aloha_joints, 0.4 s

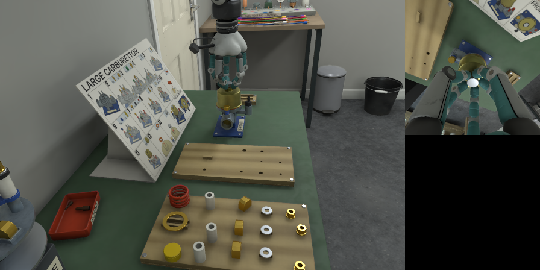R joints 16 39 83 0 59 81, 655 -171 151, 0 0 -100, -13 -99 0, 22, tips 0 -19 146, 17 -10 146, 16 12 146, -7 17 145, -18 -3 146. Torso joints 704. Base. Camera 298 615 492, 44 -74 -51, -88 -47 -7
[0.281, 0.678, 1.440, -0.001, 1.023, 1.419, 0.14, 0.000, -0.019, 0.146, 0.017, -0.010, 0.146, 0.016, 0.012, 0.146, -0.007, 0.017, 0.145, -0.018, -0.003, 0.146, 0.704, 0.000, 0.000, 0.000]

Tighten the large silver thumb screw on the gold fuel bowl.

[0.280, 0.678, 1.439, -0.004, 1.024, 0.936, 0.21, 0.000, -0.025, 0.146, 0.023, -0.009, 0.146, 0.015, 0.019, 0.147, -0.013, 0.020, 0.146, -0.024, -0.008, 0.146, 0.704, 0.000, 0.000, 0.000]
